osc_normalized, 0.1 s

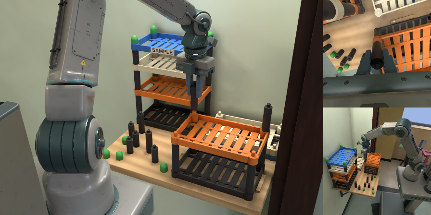R 520 -117 989, 0 0 -100, -27 -96 0, 22. Base. Camera -438 -396 1473, 81 33 -47, 37 -93 -3

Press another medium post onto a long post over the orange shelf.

[-0.001, 0.000, -0.031, -0.004, 0.012, 0.001, 1.00, 0.000, 0.000, 0.000]
